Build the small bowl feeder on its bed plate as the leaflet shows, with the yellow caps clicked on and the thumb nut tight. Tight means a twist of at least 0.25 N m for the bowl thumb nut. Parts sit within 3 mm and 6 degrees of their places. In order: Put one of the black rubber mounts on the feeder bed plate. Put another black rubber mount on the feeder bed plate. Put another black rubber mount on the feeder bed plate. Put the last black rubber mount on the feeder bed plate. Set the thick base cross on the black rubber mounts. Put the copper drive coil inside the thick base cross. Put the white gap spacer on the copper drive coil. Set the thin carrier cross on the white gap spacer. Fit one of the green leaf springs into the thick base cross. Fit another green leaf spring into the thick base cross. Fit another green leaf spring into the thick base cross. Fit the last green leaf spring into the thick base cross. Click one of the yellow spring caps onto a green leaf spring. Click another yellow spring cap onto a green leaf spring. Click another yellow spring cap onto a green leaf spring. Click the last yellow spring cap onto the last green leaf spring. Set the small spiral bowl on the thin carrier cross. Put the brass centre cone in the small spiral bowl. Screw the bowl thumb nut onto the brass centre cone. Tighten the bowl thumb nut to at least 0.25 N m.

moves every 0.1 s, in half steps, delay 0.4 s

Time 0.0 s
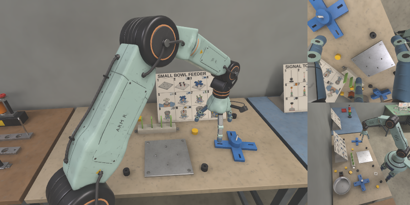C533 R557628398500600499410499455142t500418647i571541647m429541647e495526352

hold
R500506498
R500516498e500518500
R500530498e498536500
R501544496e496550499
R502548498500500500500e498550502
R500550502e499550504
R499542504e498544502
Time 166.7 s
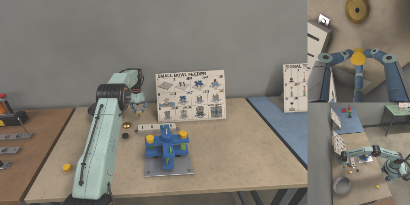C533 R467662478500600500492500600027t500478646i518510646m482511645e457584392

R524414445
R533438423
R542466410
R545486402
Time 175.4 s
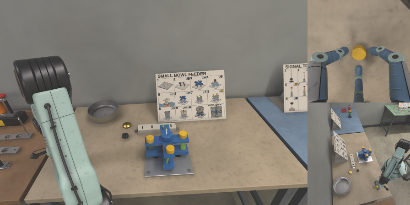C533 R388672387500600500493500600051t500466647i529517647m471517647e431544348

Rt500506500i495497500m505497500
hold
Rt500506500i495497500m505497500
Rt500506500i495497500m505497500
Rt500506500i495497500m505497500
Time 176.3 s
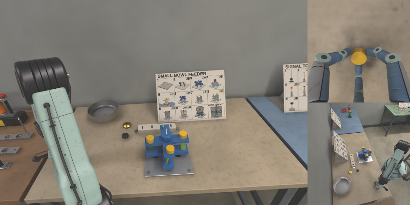C533 R388675387500600500493500600037t500474647i523514647m477513647e429545350

Rt500525485i469482478m530482478
Rt500528483i467481475m533481475
Rt500527484i468481476m532481476
R500496500t500526485
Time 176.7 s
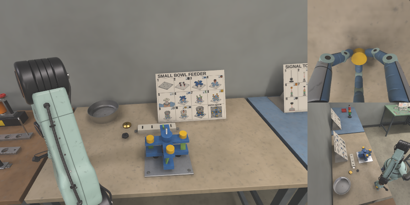C533 R388675387500600500493500600030t500478648i520512648m480512648e430545350

R500476500
R500452498
R500424498
R502404500
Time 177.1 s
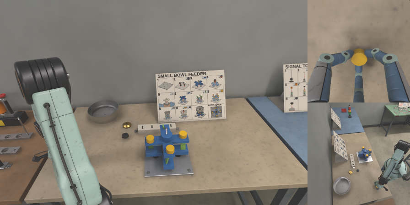C533 R388675387500600500493500600027t500480646i519512646m481511646e429545350

R508396501500498500500
R519396505
R542406513500494500500
R566424519500492500500
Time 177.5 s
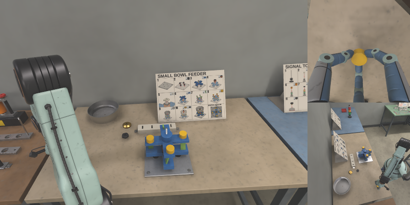C533 R388665387500600500492500600027t500480646i519512646m481511646e434542344

R587454527498490498500
R600476531498486498500
R604492534500486498500
R608498533500486498500
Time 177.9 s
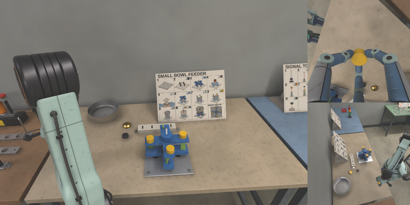C533 R393643388499600501490499599026t500480646i519512646m481511646e445537333

R608502533501486496500
R606502534501486496500
R608502535500486498500
R608502535500486498500
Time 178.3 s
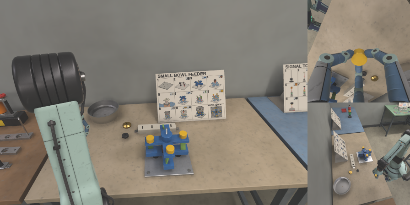C533 R413636394499600500481500598026t500480646i519512646m481511646e450535325

R610502535501486496500
R608502535501486496500
R608502533500486498500
R610502533500486498500
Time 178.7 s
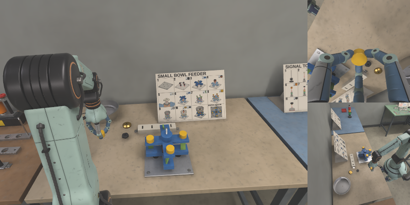C533 R436636401498600500471500596026t500480646i519512646m481511646e450535324

R610504535501486496500
R608504535501488496500
R608502533501488496500
R608502533500486498500
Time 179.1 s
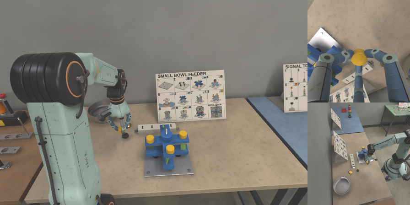C533 R459636408498600499461500592026t500480646i519512646m481511646e449536330

R604502532500486498500
R596504531500488498500
R569510522500492498500
R542516513500494498500
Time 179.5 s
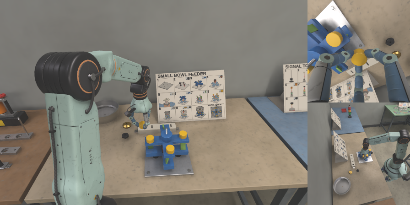C533 R482636415499600499452500588026t500480646i519512646m481511646e454539340

R519512505
R506506501m533482476
hold
hold
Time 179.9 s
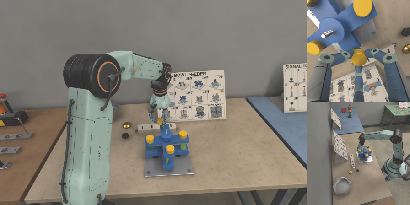C533 R501637421499600499444500583026t500480646i519512646m481511646e462544350

R500506498502500498500
R498510498
R498514498
R500516500
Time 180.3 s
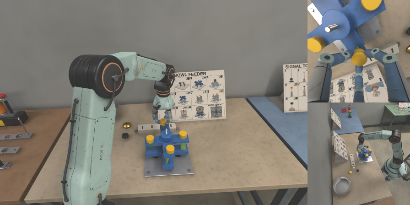C533 R504638421499600499443500582026t500480646i519511646m482512646e463545352

R500518500
R500518498
R500518500
R500518500
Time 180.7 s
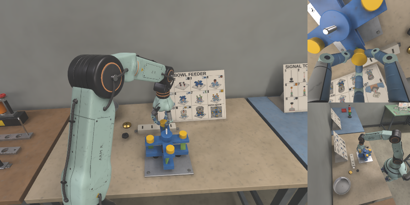C533 R504640421500600500443500582026t500480646i519511646m482512646e463545351

R500512500
hold
R500500500
R500496500t500524486m532481476
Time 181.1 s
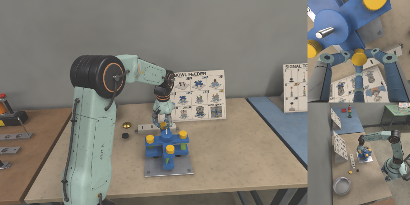C533 R504644421500600500443500582026t500480646i519511646m482512646e463545353

R500494500
R500494500
hold
R500496500
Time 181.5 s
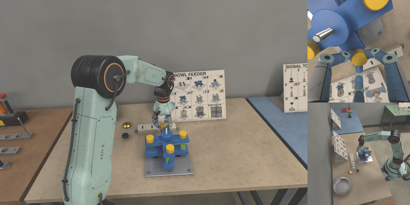C533 R504645421500600500443500582026t500480646i519512646m482512646e464545353

hold
hold
R500500500t500520490i474485484m525485484
R500502500t500507497i490495496m509495496
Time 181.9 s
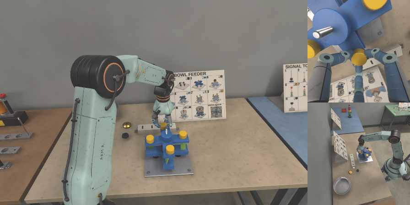C533 R504644421500600500443500582027t500479646i519511646m482511646e463545353

R500502500t500499500i501500500m499500500
Rt500497500i503501500m498501500
Rt500495500i504502500m497502500
R500496500t500483500i514508500m485508500
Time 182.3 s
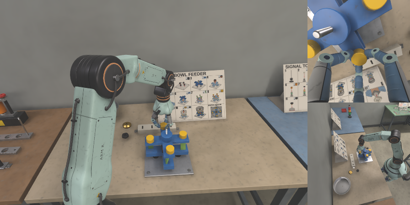C533 R504644421500600500443500582027t500479646i519511646m481511646e463545352

R500476500t500473500i523514499m475514499
R500454500t500466500i530517500m469518500
R500430498t500473500i525514500m475514500
R500416498
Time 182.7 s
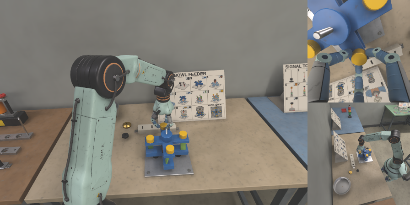C533 R504645421500600500443500582036t500474646i523513647m478513647e463545353

R500424500
R500446500t500498500
R500474500
hold
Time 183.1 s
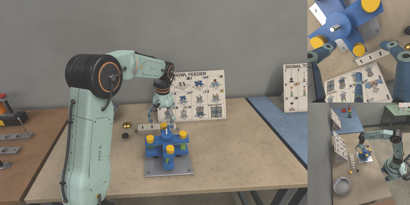C533 R504633421500600500443500582109t500437647i554531647m446531647e462544350

hold
hold
B504501500
B516504500
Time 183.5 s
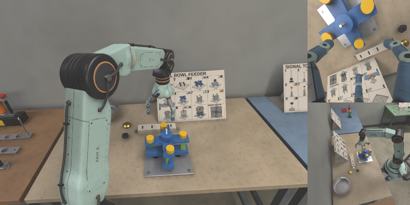C533 R504623421500600500443500582117t500433647i558533647m442533647e460542347

B531509500
B543513500
B547515500
B543513500
B530509500
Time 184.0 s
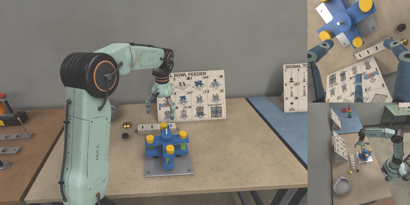C533 R503623424500600501443499582117t500433647i558533647m442533647e460542350

B514504500
hold
hold
hold
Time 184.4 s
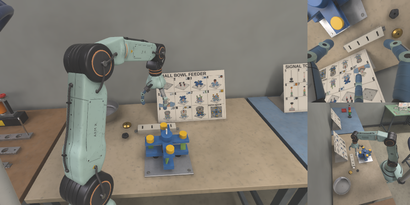C533 R496623444500600500443500582117t500433647i558533647m442533647e453542368

hold
hold
hold
R480506511500508500500
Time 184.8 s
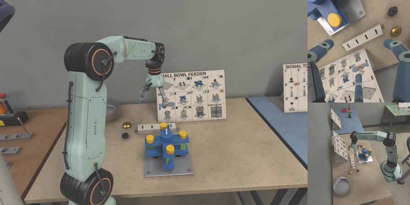C533 R495623445500600500443500582117t500433647i558533647m442533647e452542372

R458514523498520498500
R435520536496530497500
R417524545496536497500
R408526549499540496500
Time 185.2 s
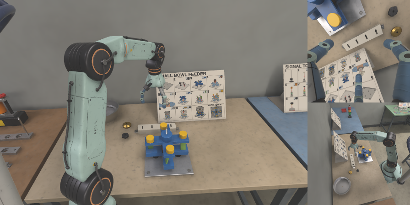C533 R495623445500600500444500583117t500433647i558533647m442533647e452542372

R406528549499542496500
R406528549499542496500
R408530551499542496500
R406528551499544496500
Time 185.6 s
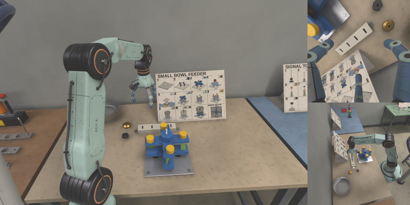C533 R480628454503600497465503594117t500433647i558533647m442533647e450544375

R406528549499544496500
R408528549501542494500
R408528551501542494500
R406530551501542494500
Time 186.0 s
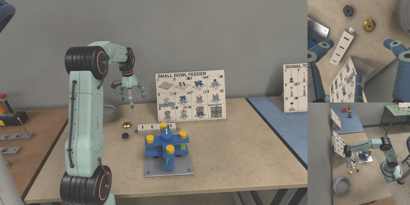C533 R460634465506600494497506600117t500433647i558533647m442533647e446548384

R406530549501542494500
R406528549501542494500
R406528549501542494500
R410530550501540492500
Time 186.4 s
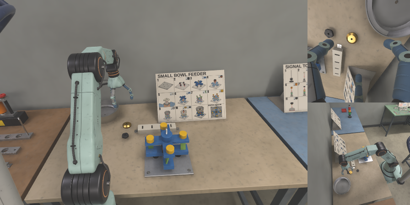C533 R439640476509599491529506596117t500433647i558533647m442533647e439556395

R417528545501536492500
R442528531503526496500
R469528517502514498500
R488518508
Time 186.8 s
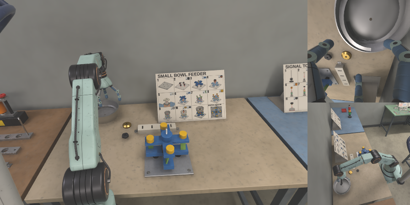C533 R419646487512599488558503582117t500433647i558533647m442533647e430571408

R495506503500502500500
R500500500
hold
R502502500
